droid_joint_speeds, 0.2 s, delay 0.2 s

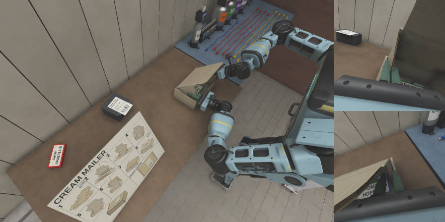R joints 103 26 -109 109 21 -77 110, 566 -89 121, 80 -1 -60, -7 -99 -8, 18. L joints 63 28 -84 102 -40 -80 101, 566 115 100, 99 10 -8, 10 -99 8, 2. Torso joints 460. Base. Camera 356 690 858, 27 -44 -86, -78 -62 7

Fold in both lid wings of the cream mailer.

[0.31, 0.21, -0.04, 0.76, 0.27, -0.38, -0.24, 0.84, -0.01, 0.00, 0.00, 0.00, -0.01, 0.00, 0.01, 1.00, 0.002, 0.000, 0.000, 0.00]
